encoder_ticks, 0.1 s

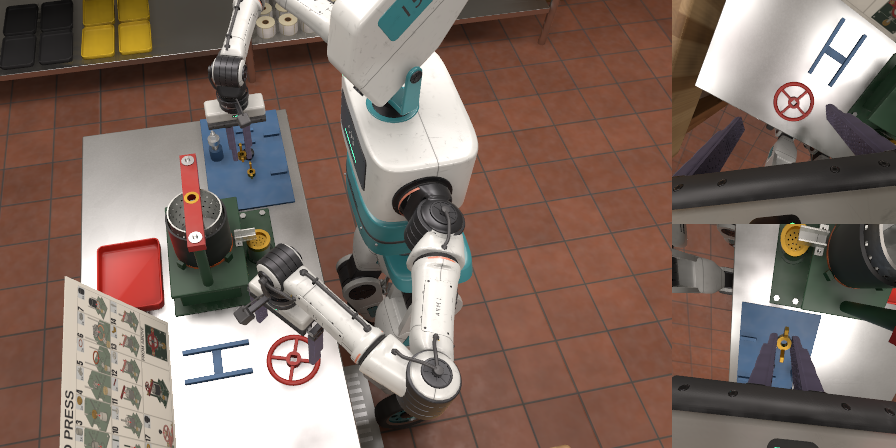R joints 110 53 -104 125 101 -85 -20, 363 -203 186, 0 0 -100, 100 1 0, 21. L joints 104 74 -92 128 100 -96 -87, 340 300 205, 0 0 -100, 62 -79 0, 128. Torso joints 387. Base. Camera 388 879 1409, -13 -56 -82, -98 22 1
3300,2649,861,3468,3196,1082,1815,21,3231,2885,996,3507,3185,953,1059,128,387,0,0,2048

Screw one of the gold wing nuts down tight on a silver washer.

3336,2598,898,3382,3260,1035,1778,13,3228,2886,994,3508,3182,956,1058,128,389,0,0,2048
